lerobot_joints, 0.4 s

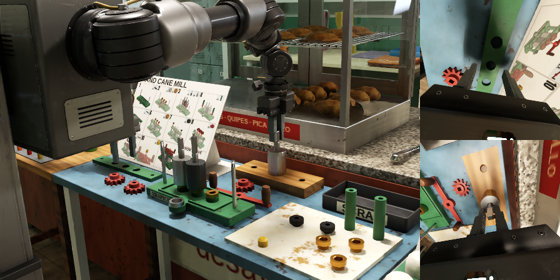R joints 96 -2 -128 47 -64 29 56, 663 -123 140, 0 0 -100, 100 -4 0, 20. L joints 88 44 -118 104 -62 -8 58, 473 330 47, 0 0 -100, 100 0 0, 57. Torso joints 804. Base. Camera -442 -908 557, 69 65 -30, 67 -74 -5
{"right_j1.pos": 96.0, "right_j2.pos": -1.7, "right_j3.pos": -127.9, "right_j4.pos": 47.4, "right_j5.pos": -64.0, "right_j6.pos": 29.5, "right_j7.pos": 56.1, "right_grip.pos": 18, "left_j1.pos": 88.0, "left_j2.pos": 43.7, "left_j3.pos": -117.6, "left_j4.pos": 103.8, "left_j5.pos": -62.0, "left_j6.pos": -8.0, "left_j7.pos": 58.3, "left_grip.pos": 52, "t1.pos": 804.0, "forward.pos": 0.0, "left.pos": 0.0, "turn_left.pos": 0.0}

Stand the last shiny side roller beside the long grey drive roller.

{"right_j1.pos": 96.3, "right_j2.pos": -1.7, "right_j3.pos": -127.7, "right_j4.pos": 47.6, "right_j5.pos": -64.3, "right_j6.pos": 29.6, "right_j7.pos": 56.1, "right_grip.pos": 0, "left_j1.pos": 88.0, "left_j2.pos": 43.8, "left_j3.pos": -117.6, "left_j4.pos": 103.9, "left_j5.pos": -62.0, "left_j6.pos": -8.1, "left_j7.pos": 58.3, "left_grip.pos": 52, "t1.pos": 804.0, "forward.pos": 0.2, "left.pos": 0.0, "turn_left.pos": 0.0}
